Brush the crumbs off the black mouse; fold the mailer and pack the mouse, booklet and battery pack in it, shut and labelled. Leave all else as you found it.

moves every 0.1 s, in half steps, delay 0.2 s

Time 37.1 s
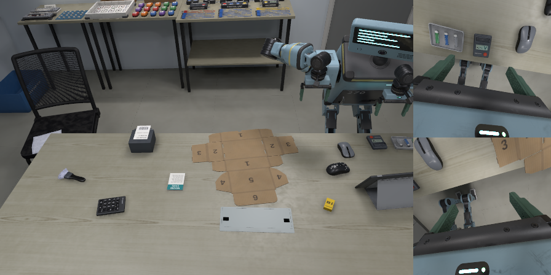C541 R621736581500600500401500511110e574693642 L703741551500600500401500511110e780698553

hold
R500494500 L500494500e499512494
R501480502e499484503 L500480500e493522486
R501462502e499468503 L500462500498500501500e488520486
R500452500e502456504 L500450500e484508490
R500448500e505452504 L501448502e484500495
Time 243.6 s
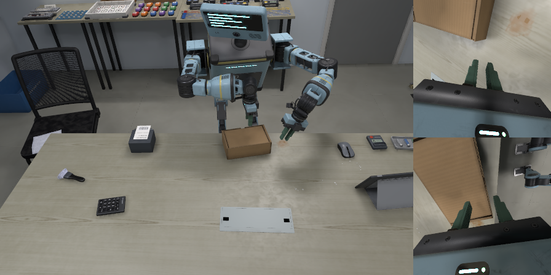C541 R539758572500600500489500599047e464708587 L579757537462592495592538511018e640706607

hold
hold
L500500500
hold
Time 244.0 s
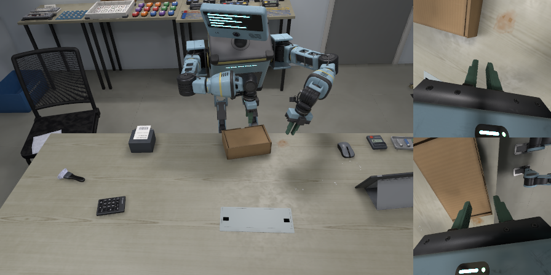C541 R539755572500600500489500599047e464706587 L584752539469595496594531512018e640702608

L500500500
R499500503
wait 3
R458504484493502499489
R415506470487502500500
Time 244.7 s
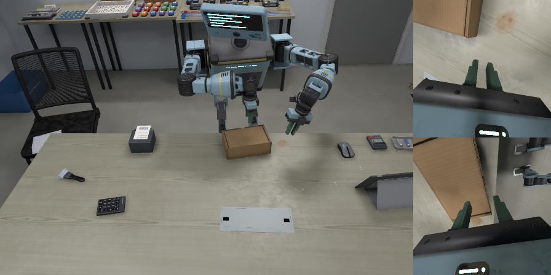C541 R539755573500600500489500599047e464706587 L584752539469595496594531512018e640702608

R395506462484502499500
R396506464484502499500
R398506465484502499500e404496532
R398506465484502499500
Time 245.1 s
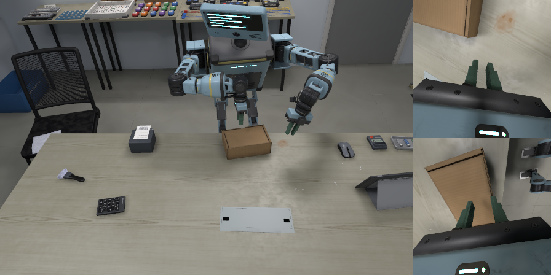C541 R524756568500600492490508599036e449707589 L584752539469595496594531512018e640702608

R398504463484502499500
R395506466484502499500
R396506473484504499500
R396506477482504500500
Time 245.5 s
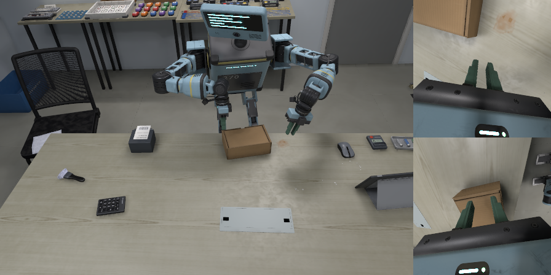C541 R502757561501598480491520598036e429708597 L584752539469595496594531512018e640702608

R394506483482502500500
R393506490479502499500e420508580
R394504499478504500500
R393504506477504498500
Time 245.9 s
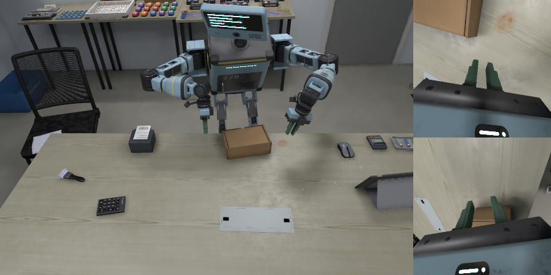C541 R479759556501594467493533594036e412711611 L584752539469595496594531512018e640702608

R393506510477504498500
R395506514478504500500
R396506517478504500500
R397506519477504498500
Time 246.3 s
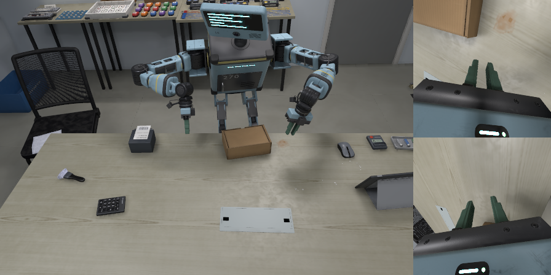C541 R456760558500587452496548587036e396714632 L584752539469595497594531512018e640702608

R398504525477502498500
R401504535477502498500e480506627
R407504546477504498500e492508632
R414504556477504498500e504506635
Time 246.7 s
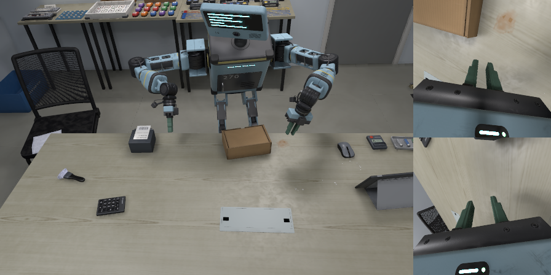C541 R434761563499578437498563578036e388716658 L584752539469595497594531512018e640702608

R421504565477504498500e516502640
R426506574477504498500e529500640
R430506579478504500500e540498635
R436504580479502499500e549490621
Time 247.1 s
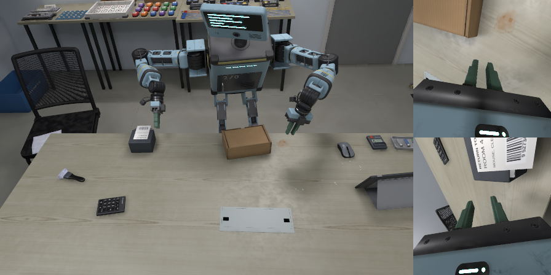C541 R415762575497565424501576565036e389717687 L584752539469595496594531512018e640702608

R436504580479502498500
R438504577479502498500
R461502547
R486500516496502500500
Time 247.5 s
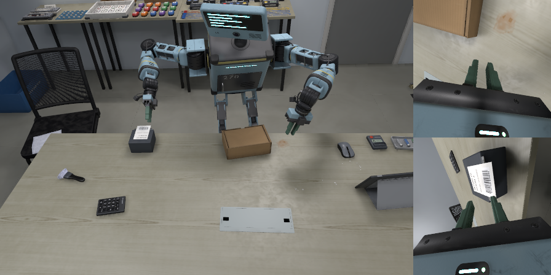C541 R401763592496552415502585552036e400715713 L584752539469595497594531512018e640702608

hold
R501500497
R501504497
R497518481500498500500
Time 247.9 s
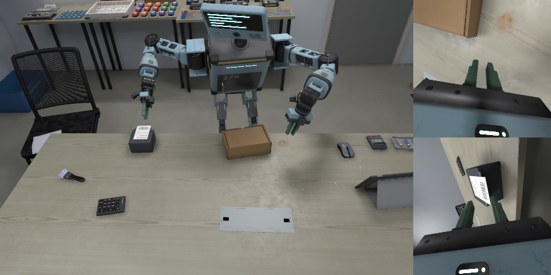C541 R396763599494547412503588546036e404712719 L584752539469595497594531512018e640702608

R492530463
R493526456
R497516459
R499506476
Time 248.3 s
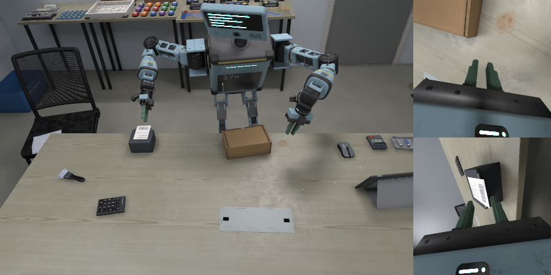C541 R395767595495547412502588547036e401716716 L584752539469595496594531512018e640702608

hold
hold
hold
R500500500500500500464
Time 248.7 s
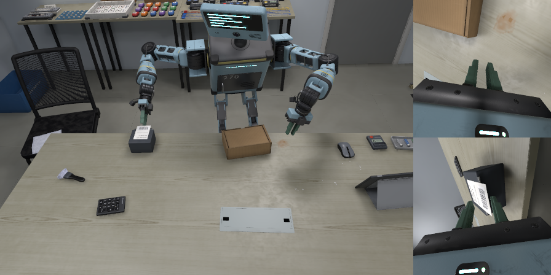C541 R395769589495547412503588547036e399721711 L584752539469595496594531512018e640702608

hold
hold
hold
hold
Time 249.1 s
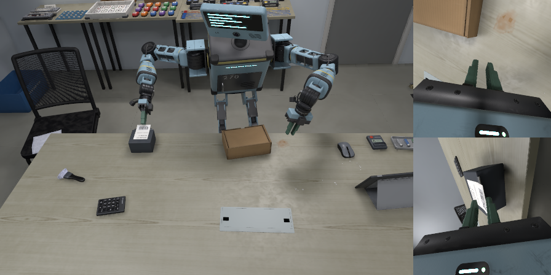C541 R395769589495547412503588547011e399721711 L584752539469595496594531512018e640702608

hold
R500500500
R500488500
R501472497
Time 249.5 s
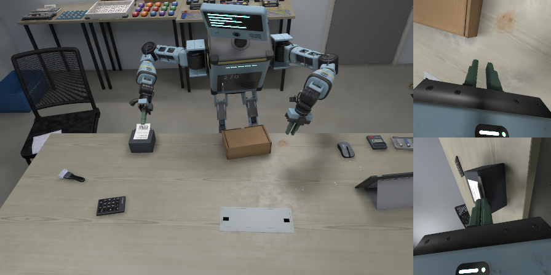C541 R395768589495546411503589546000e399721711 L584752539469595496594531512018e640702608

R501460493
R501456488
R501452488
R500444491
